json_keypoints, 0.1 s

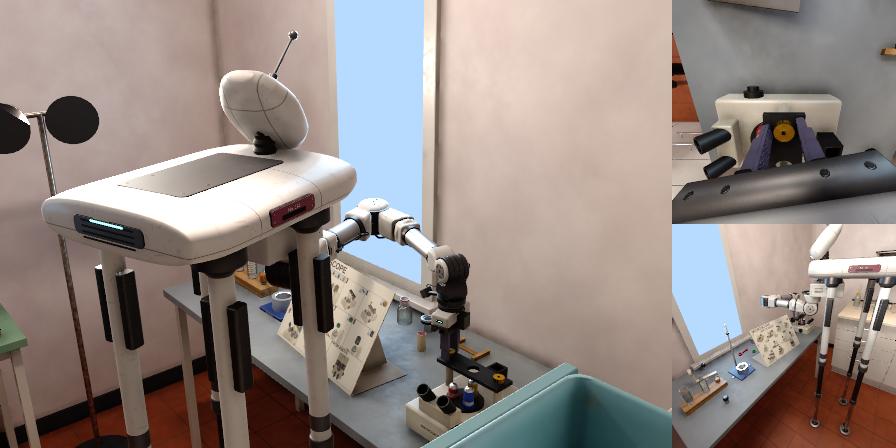R 431 -335 166, 0 0 -100, 100 -8 0, 35. Base. Camera -938 -944 1026, 78 53 -33, 56 -83 -3
{"arm": {"points": [431.2, -335.4, 286.1, 404.0, -333.1, 166.1, 458.5, -337.3, 166.1]}, "base": [0.0, 0.0, 0.000]}

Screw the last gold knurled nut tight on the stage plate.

{"arm": {"points": [431.3, -335.5, 286.1, 406.8, -347.6, 166.1, 455.6, -323.1, 166.1]}, "base": [0.1, 0.1, 0.000]}
